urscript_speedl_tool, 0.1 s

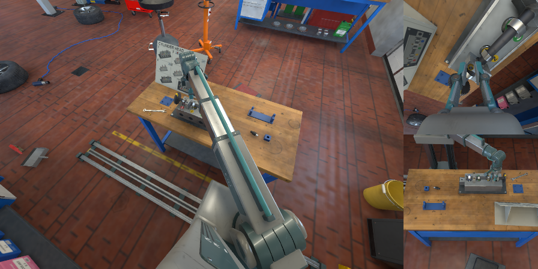R -69 615 645, 0 100 0, 24 0 -97, 18. Base. Head 27 60. Camera 777, 0 87 50, 100 0 0

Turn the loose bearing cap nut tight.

speedl(in_tool([0.000, 0.000, 0.000, 0.00, 0.00, 0.17]), a=5)
rq_move(238)
set_base([0.000, 0.000, 0.00])
set_head([0.00, 0.00])
